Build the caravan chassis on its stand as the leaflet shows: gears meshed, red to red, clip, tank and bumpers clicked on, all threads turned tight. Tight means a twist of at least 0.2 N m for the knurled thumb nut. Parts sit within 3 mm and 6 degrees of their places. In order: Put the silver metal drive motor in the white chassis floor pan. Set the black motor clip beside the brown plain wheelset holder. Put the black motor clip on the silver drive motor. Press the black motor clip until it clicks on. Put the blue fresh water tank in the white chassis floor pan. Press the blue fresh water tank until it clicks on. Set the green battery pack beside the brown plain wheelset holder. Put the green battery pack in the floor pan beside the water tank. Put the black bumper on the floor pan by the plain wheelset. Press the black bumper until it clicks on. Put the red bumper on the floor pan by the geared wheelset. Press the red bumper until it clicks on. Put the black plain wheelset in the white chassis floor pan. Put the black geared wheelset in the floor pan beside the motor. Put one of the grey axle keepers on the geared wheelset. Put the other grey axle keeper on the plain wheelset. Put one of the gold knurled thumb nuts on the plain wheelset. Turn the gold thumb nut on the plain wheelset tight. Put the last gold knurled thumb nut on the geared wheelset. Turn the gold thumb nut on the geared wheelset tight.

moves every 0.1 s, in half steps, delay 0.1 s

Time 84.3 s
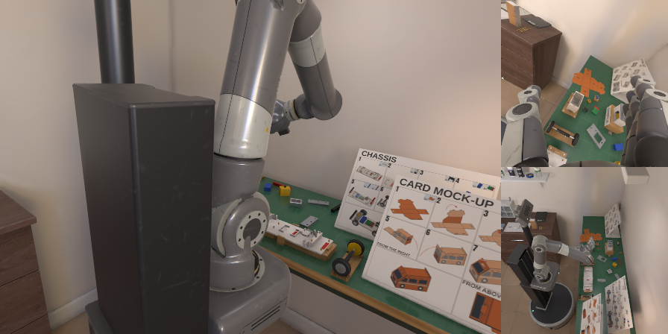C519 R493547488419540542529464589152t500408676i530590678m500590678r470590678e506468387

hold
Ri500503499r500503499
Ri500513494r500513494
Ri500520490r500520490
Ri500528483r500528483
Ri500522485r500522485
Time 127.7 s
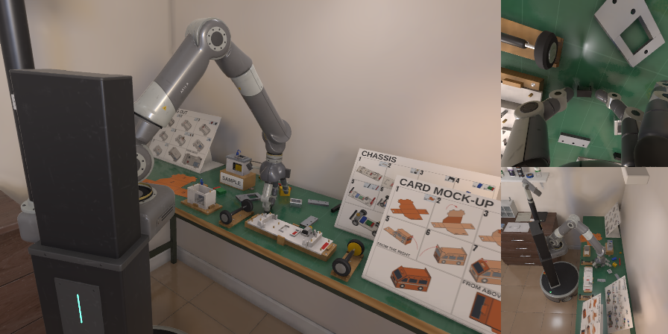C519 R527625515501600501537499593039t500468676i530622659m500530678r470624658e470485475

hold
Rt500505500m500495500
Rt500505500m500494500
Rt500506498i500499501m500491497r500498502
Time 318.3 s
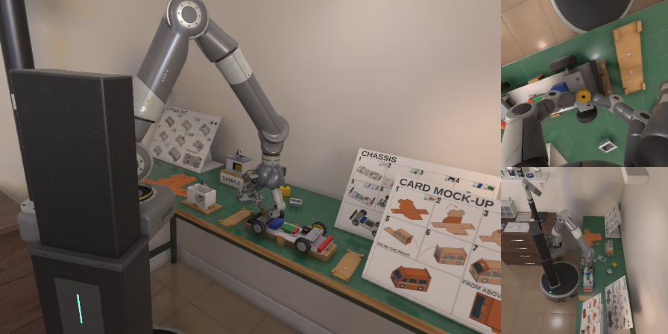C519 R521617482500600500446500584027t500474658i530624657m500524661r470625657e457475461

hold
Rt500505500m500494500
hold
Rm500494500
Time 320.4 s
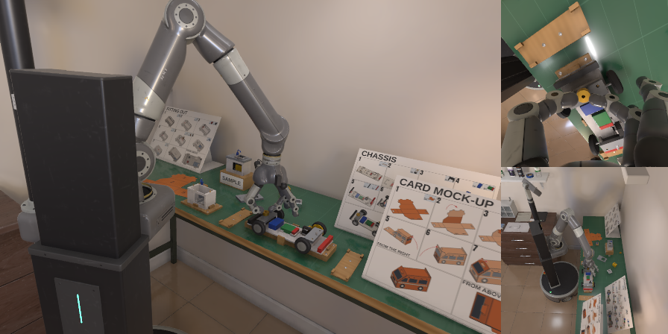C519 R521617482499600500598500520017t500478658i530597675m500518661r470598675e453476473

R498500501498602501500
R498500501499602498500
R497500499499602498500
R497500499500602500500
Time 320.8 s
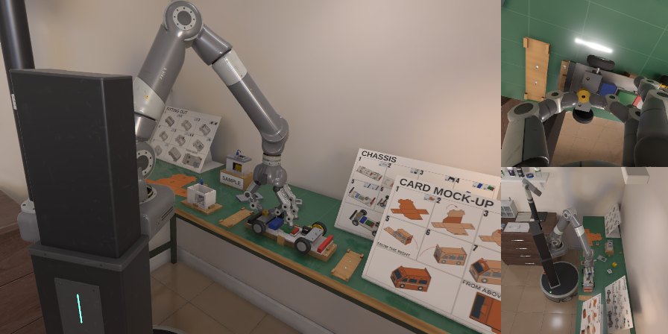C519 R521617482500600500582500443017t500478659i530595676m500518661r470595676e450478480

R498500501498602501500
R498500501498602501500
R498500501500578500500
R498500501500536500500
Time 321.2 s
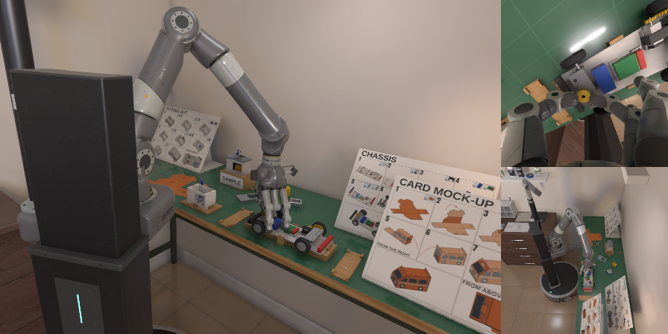C519 R521617482499600500520500402017t500478659i530595676m500518661r470595676e448482489

hold
hold
R498500501500544500500
R498500501500584500500
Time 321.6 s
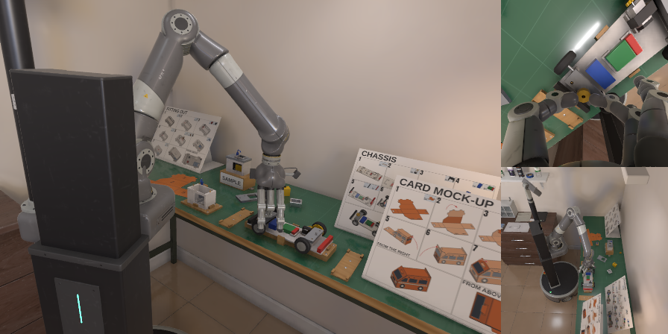C519 R521617482499600500506500400017t500478659i530595676m500518661r470595676e447483491

R498500501497560499500
hold
R500500500500502500500
hold
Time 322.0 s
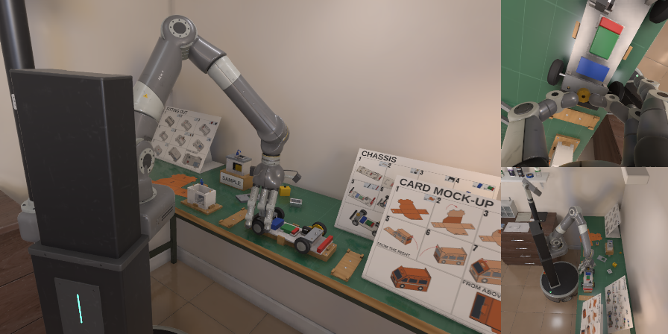C519 R521617482500600500470500405017t500478659i530595676m500517661r470595676e445485495

R500500500500508500500
R498500501500546500500
R497500499500580500500
R500500500498558501500
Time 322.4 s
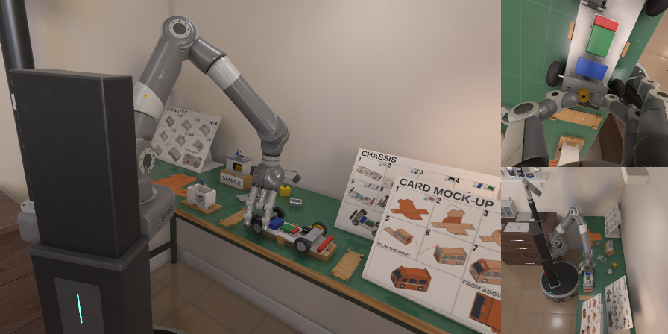C519 R520617482500600500448500414016t500478659i530595676m500517661r470595676e444488500

R500500500498520501500
R499500498500504500500
hold
R499500498500508500500
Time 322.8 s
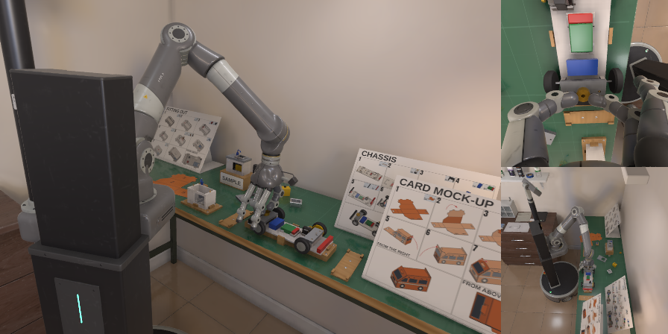C519 R520617482500600500434500425016t500478659i530595676m500516661r470595676e443489502

R499500498500546500500
R499500498498580501500
R499500498498560501500
R499500498500522500500
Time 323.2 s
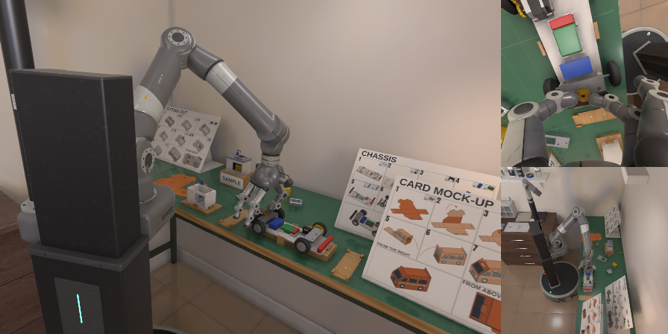C519 R520617482499600500411499454016t500478659i530595676m500517661r470595676e442495509

hold
hold
Rt500509495m500486492
Rt500499500m500499500
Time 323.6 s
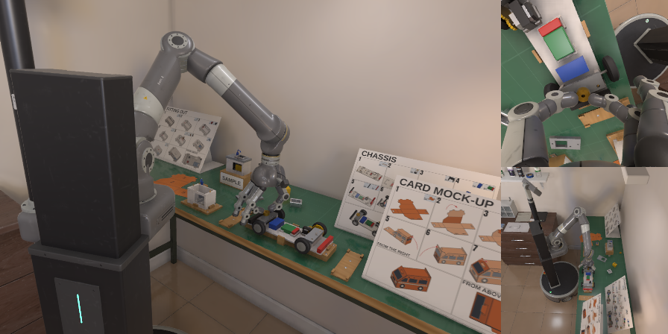C519 R520617482500600500410500457016t500478659i530595676m500516661r470595676e441495509

Rt500498500m500501500
Rt500497500m500503500
Rt500496500m500505500
Rt500495500i500509496m500508500r500508496
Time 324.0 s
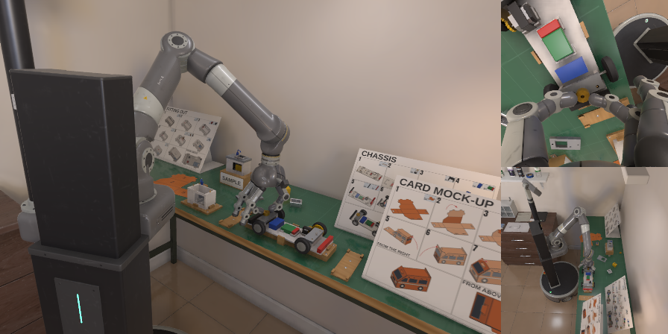C519 R520617482500600500409500458021t500475659i530595676m500519661r470595676e442495509

Rt500498499i500519490r500516491
Ri500520488m500503499r500517490
Rt500501499i500516489r500516490
Rt500501500i500512491r500512491
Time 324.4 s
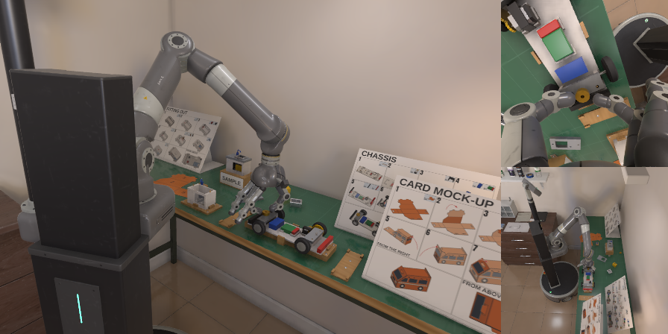C519 R520617482499600500409500458028t500473658i530615665m500524660r470613666e442495509

R500494500i500509493r500510492
R500482500r500507494
R500472500r500505496
R500464500i500501499
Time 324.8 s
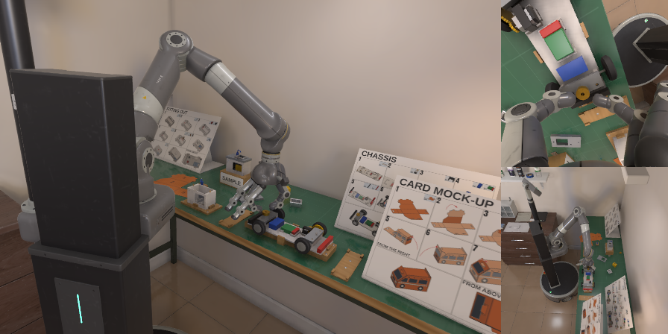C519 R520613482500600500409500458027t500473658i530624658m500524660r470623658e440494508

R500472500i500501499
R500486500
hold
hold
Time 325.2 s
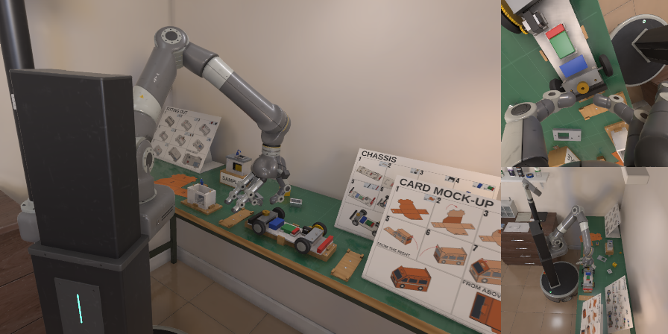C519 R520609482500600500409500458027t500473658i530624657m500524660r470625657e438492507

hold
R500482504501492497500t500497500m500503500
R499466515502480495500
R498470529507458491500
R500484543509440486500
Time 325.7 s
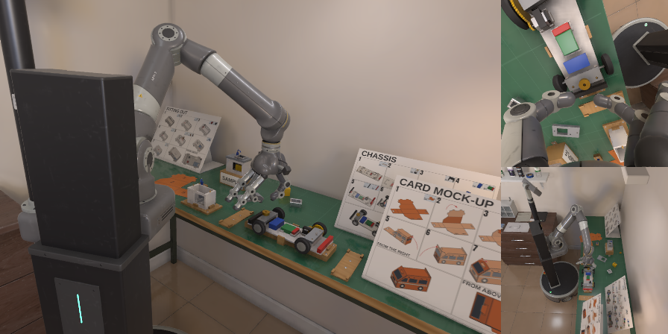C519 R520604484502600502415503447031t500471658i530624657m500526660r470624657e434487501

R499492548508432482500
R496494551507430480500
R497496553507430478500
R498498550503430475500
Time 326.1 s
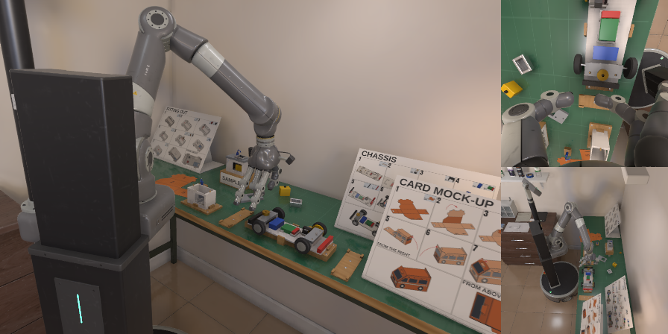C519 R520603496513598512455516412033t500471658i530624657m500527660r470624657e430478488

R498498550502430473500
R496498551500432472500
R498498550497434471500
R499498552495432472500
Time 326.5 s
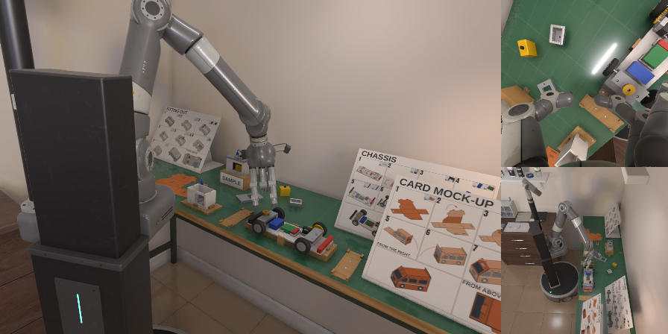C519 R520602507523595522511520403033t500471658i530624657m500527660r470624657e430473476

R499498552493432471500
R501498551491434471500
R499500552489434472500
R499500552487434471500
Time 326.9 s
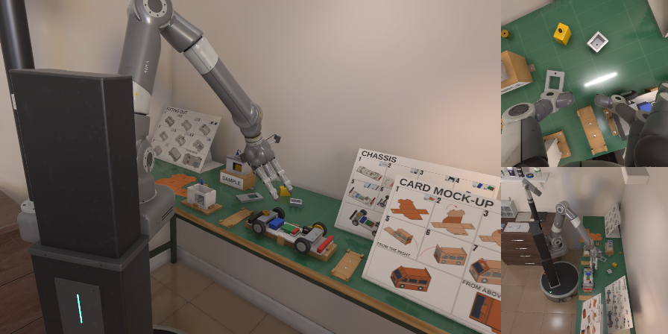C519 R520602519530591530562505421033t500471658i530624657m500527660r470624657e433471472

R499498552485434472500
R500498554483434472500
R500500554483434472500
R500500554481434473500
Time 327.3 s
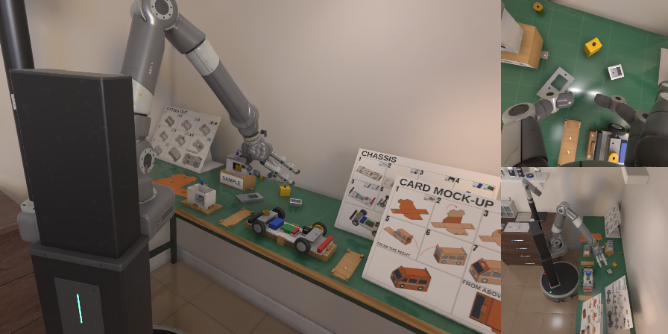C519 R520602531533588534591480464033t500471658i530624657m500527660r470624657e437472473

R500498554479434474500
R500500554480434476500
R500500554480434476500
R501500553478436476500
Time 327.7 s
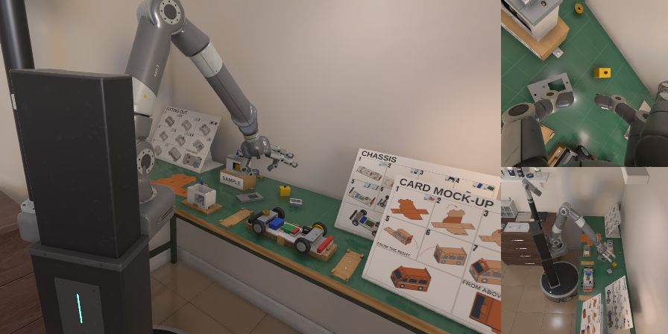C519 R521602543532587537590460517033t500471658i530624657m500527660r470624657e440474477

R500502556478434476500
R500504556479434478500
R501504553478434481500
R500506554478432481500
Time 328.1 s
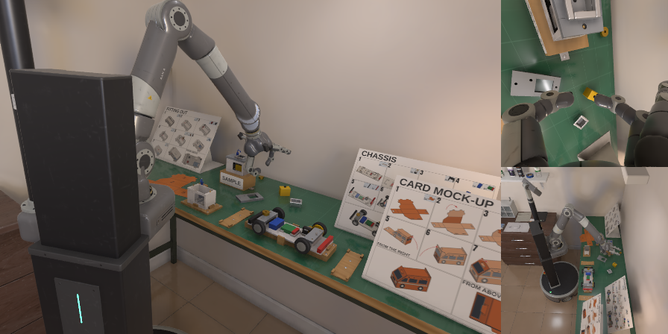C519 R521603556528589537560454565033t500471658i530625657m500527660r470624657e444478483

R500508556478432481500
R501508553478434483500
R501508553479432485500
R502510555480430486500
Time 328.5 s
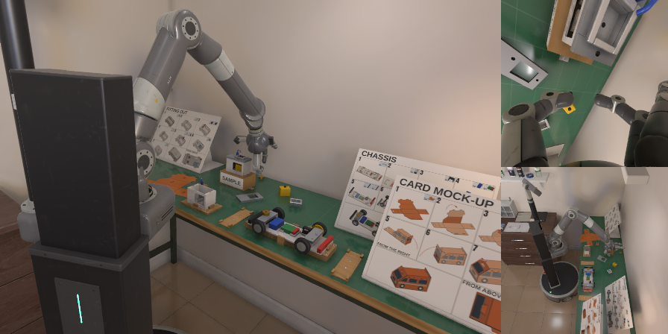C519 R521604568522592534511464593033t500471658i530624657m500527660r470624657e450483489

R502510555480430488500
R502512555481430490500
R502512555484430491500
R502514555484430493500e540546536
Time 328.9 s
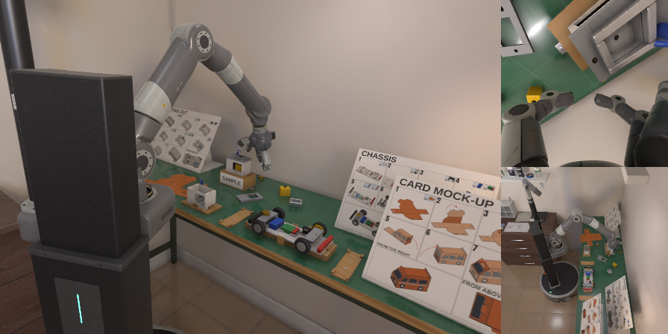C519 R521607580513595528457480588033t500471658i530624657m500527660r470624657e460491496

R502516555487428494500e540552536
R500518556488428496500
R501520553490430497500
R502524549493434498500
